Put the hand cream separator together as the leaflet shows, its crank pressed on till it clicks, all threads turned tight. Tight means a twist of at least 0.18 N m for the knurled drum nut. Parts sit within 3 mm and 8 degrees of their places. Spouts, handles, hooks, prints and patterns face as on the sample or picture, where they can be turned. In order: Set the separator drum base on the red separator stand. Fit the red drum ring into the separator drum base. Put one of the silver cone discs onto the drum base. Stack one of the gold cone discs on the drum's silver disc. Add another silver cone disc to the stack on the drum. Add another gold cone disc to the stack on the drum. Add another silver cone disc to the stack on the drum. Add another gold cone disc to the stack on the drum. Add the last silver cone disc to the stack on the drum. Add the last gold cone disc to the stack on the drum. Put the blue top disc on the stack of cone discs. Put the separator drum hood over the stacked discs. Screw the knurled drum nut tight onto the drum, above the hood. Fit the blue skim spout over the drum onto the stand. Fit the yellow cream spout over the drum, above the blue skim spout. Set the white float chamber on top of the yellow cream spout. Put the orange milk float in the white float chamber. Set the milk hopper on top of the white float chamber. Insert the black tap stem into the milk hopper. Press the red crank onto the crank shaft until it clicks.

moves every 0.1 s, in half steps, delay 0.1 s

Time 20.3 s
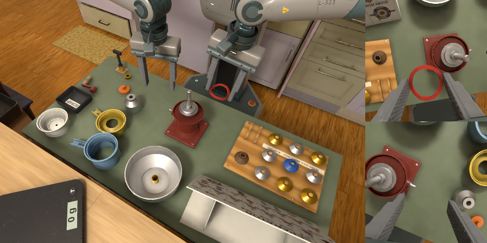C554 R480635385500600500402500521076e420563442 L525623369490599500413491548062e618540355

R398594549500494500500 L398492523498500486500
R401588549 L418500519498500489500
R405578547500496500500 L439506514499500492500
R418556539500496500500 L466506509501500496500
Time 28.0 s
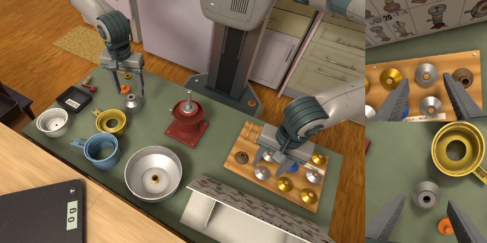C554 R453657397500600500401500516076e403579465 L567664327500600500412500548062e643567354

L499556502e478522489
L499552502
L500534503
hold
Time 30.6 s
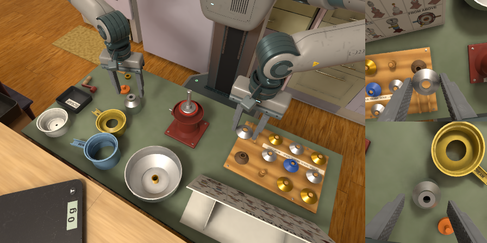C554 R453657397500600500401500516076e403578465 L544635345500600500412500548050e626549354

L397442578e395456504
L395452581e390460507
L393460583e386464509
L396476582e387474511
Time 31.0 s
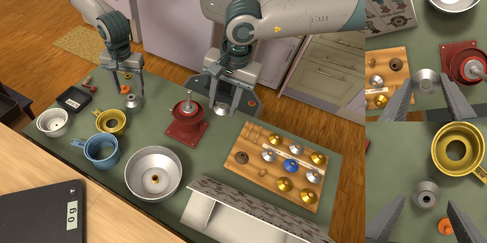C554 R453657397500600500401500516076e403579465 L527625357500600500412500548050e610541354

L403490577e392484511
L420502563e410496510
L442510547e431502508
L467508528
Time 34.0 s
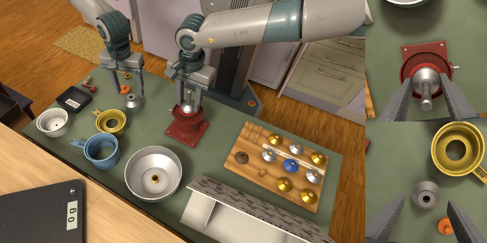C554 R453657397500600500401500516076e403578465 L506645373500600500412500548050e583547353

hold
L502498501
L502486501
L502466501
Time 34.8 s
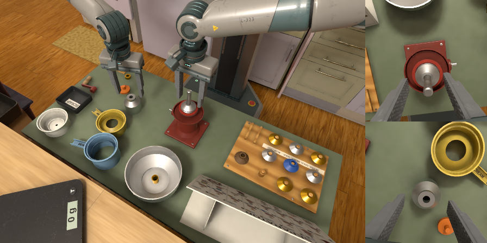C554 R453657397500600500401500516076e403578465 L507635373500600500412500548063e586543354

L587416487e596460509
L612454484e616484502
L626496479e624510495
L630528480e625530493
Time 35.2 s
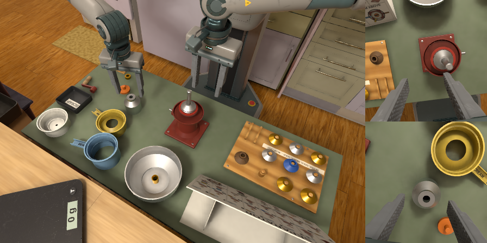C554 R453657397500600500401500516076e402578465 L518622371499600500412499548063e600536356

L627550480e619542494
L623562482e614550498
L618572483
L615576483
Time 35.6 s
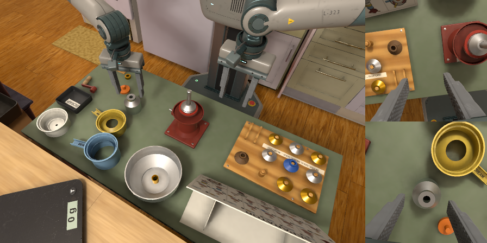C554 R453657397500600500401500516076e403579465 L542630367499600500413499548063e621541355

L612580484
L609582484
L606586485e596564519
L604588485e592568524
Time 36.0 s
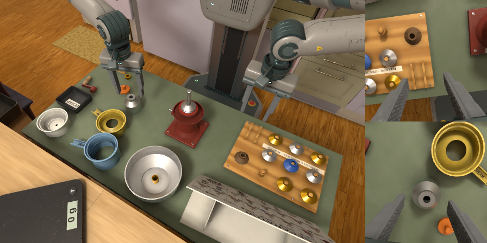C554 R453657397500600500401500516076e402579465 L560644364499600500412499548063e640552357

L604588485e596584529
L604588485e598590536
L594588488e581578535
L576586489e560570530
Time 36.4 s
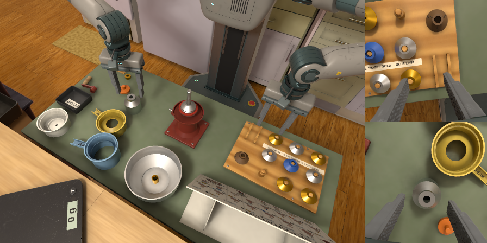C554 R453657397500600500401500516076e402579465 L577659361499600500412499548063e657565362

L549578494e532558517
L525566496e514546505
L510546500
L502526501
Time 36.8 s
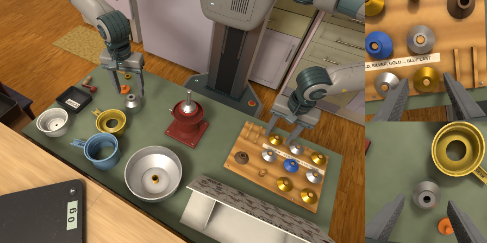C554 R453657397500600500401500516076e403578465 L585672360500600500413499548063e665575366

hold
hold
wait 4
L498496503
hold
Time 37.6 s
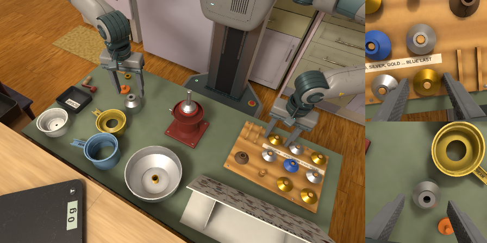C554 R453657397500600500401500516076e403579465 L585674360500600500412500548063e665577365

hold
hold
hold
L499498502500500500481
hold
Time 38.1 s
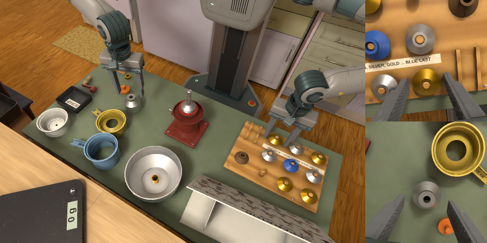C554 R453657397500600500401500516076e403579465 L585674360500600500412500548063e665577365

hold
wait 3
L500476503
L498450503
L485416504
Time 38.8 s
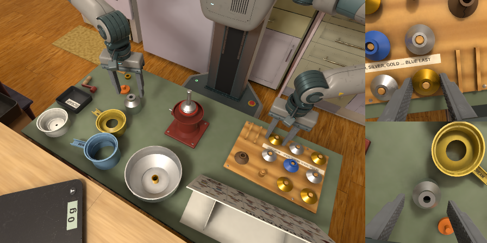C554 R453657397500600500401500516076e403579465 L585674360500600500412500548050e665577365

L468394506
L444384511e455444476
L424384515e429432464
L407390518
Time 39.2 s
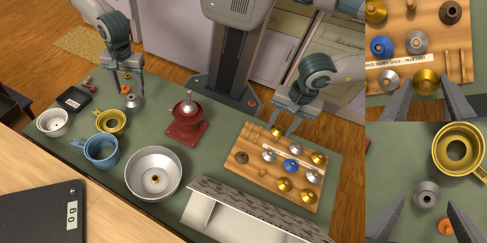C554 R453657397500600500401500516076e403579465 L582661360499600500412500548050e664571365

L396400519
L387408521
L380416523
L376422522e371434469
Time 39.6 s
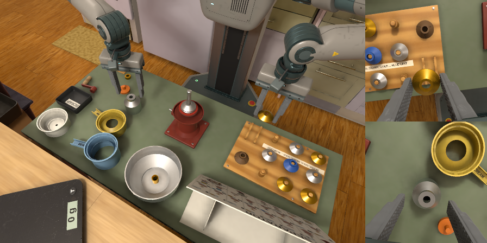C554 R453657397500600500401500516076e403579465 L565642363500600500412500548050e648560358

L374430525e368436476
L369438525e363442483
L366444525e361452489
L364454525e358462493
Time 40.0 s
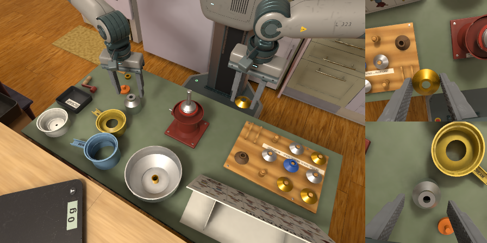C554 R453657397500600500401500516076e403578465 L544630366500600500412500548050e627549354

L364462525e358470499
L366476525e363482503
L375490524e371492506
L396502519
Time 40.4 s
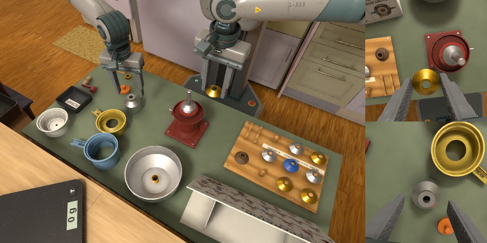C554 R453657397500600500401500516076e403578465 L521623370501600500412500548050e603542353

L422510514
L456508509
hold
L496500502
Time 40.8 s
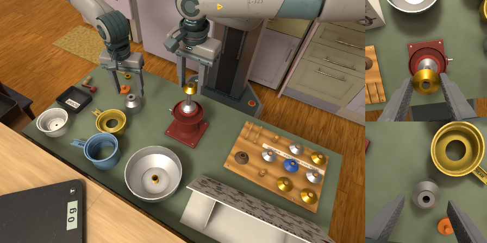C554 R453657397500600500401500516076e403578465 L506624373500600500412500548050e588543354

hold
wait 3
L504500501
L506500499
hold
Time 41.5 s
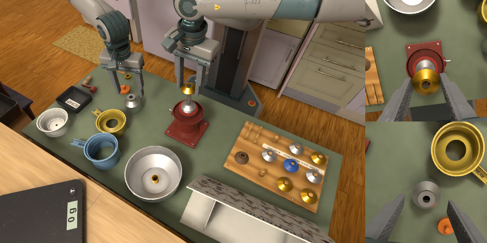C554 R453657397500600500401500516076e403579465 L505624373500600500412500548050e587543354

hold
hold
hold
L500512503
L502526504
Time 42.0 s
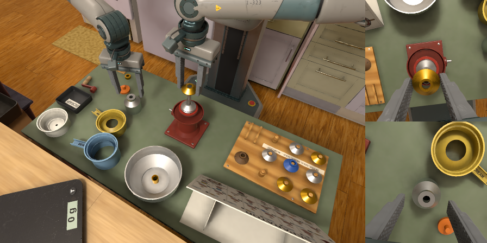C554 R453657397500600500401500516076e402579465 L506625373500600500412500548050e588543354

L502534504
L503534502
L502538501
L502546501
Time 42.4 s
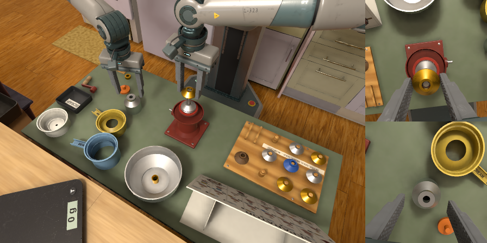C554 R453657397500600500401500516076e403579465 L506629373500600500412500548050e587546353

L502556501
L502562501e490536490
L502556501e488530493
L502544501
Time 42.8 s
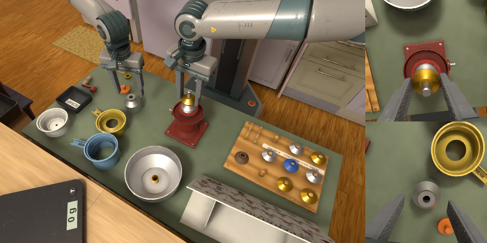C554 R453657397500600500401500516076e403578465 L506637373500600500412500548050e586551352

L502526501
hold
hold
hold
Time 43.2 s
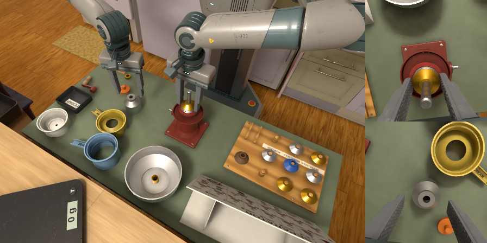C554 R453657397500600500401500516076e403578465 L506644373500600500412500548050e585553351

L502502501500500500513
hold
hold
hold
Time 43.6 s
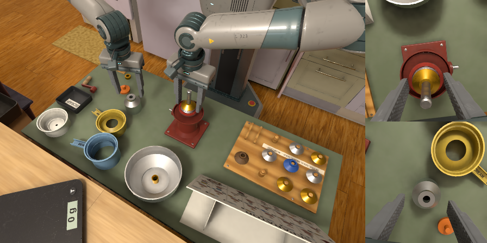C554 R453657397500600500401500516076e403579465 L506644373500600500412500548063e585553351

L502492501
L503476500
L503454500
L507424498
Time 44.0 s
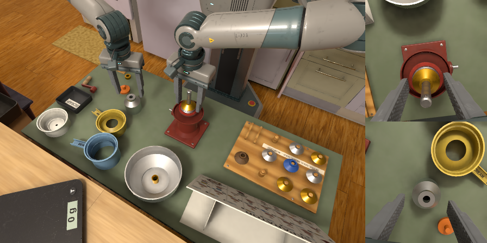C554 R453657397500600500401500516076e403579465 L506643373500600500412500548063e585553351

L515402496
L538392486e550444513
L562400477
L589434464
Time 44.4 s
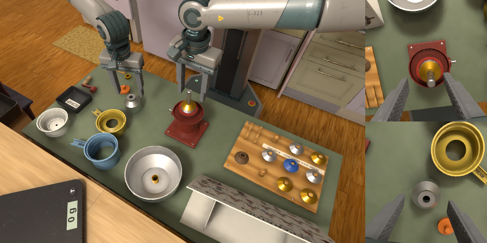C554 R453657397500600500401500516076e402579465 L508630372500600500412500548063e589546353

L608474459
L616514455
L618542453e615538493
L611560455
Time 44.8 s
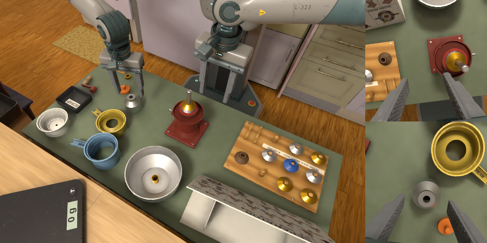C554 R453657397500600500401500516076e403579465 L526623364499600500412499548063e607544353

L607570457
L603576459
L602580461
L599584461e587556510
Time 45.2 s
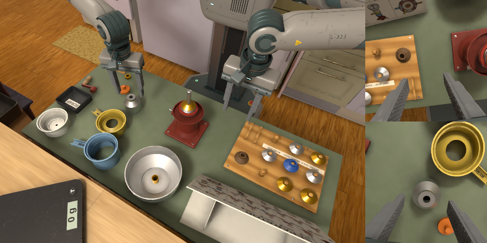C554 R453657397500600500401500516076e402579465 L544635357499600500412499548063e626552352

L598586463
L596586462
L593588462
L592590464
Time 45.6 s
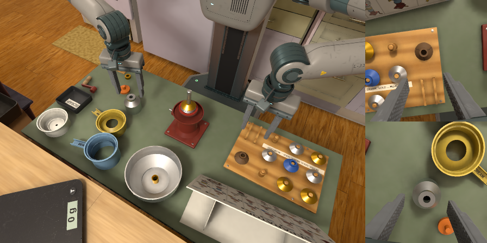C554 R453657397500600500401500516076e403579465 L560650350499600500412499548063e641562355

L588590466
L573586472e542542517
L554580478
L531570488
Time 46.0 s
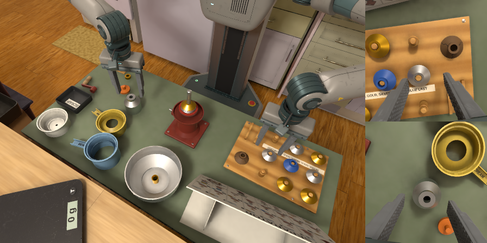C554 R453657397500600500401500516076e402579465 L573665345500600500412499548063e653571358

L514556495
L504536501
hold
hold
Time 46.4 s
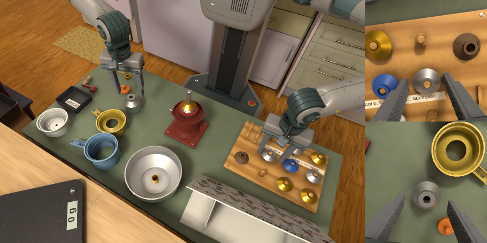C554 R453657397500600500401500516076e403579465 L576674343500600500412500548063e654575359

hold
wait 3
L496496502
hold
hold
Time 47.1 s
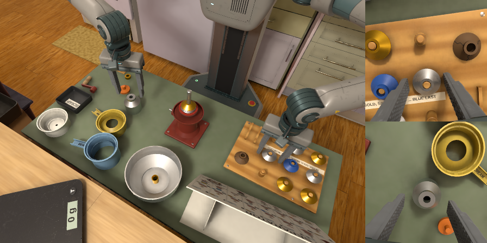C554 R453657397500600500401500516076e403579465 L576674344500600500412500548063e654576359

hold
hold
L500498503500502500481
hold
hold
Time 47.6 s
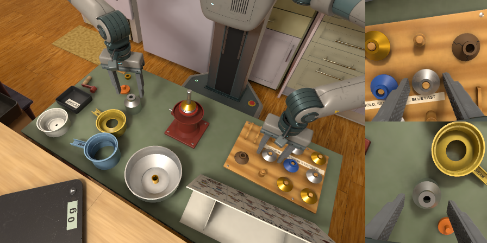C554 R453657397500600500401500516076e403579465 L576674344500600500413500548050e654576359

hold
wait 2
L499476502
L498452503
L488418506
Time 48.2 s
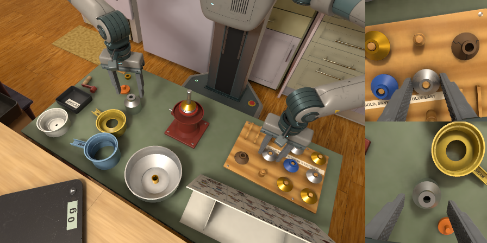C554 R453657397500600500401500516076e403579465 L576673344500600500413500549050e654575359

L473398512e488452499
L454386521
L436384529
L418390536
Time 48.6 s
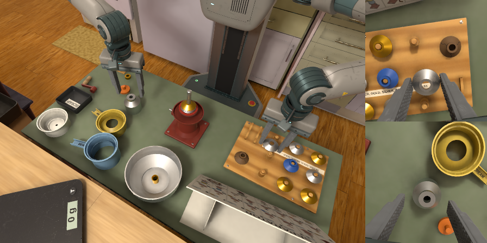C554 R453657397500600500401500516076e403579465 L571657346499600500413500549050e653569359

L409398542
L400408543
L395416547e400438477
L391422549
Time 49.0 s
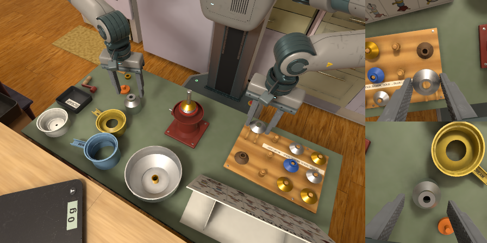C554 R453657397500600500401500516076e403579465 L556640352500600500413500549050e642560355

L387428551
L384434551
L380442553
L378452553e371458499
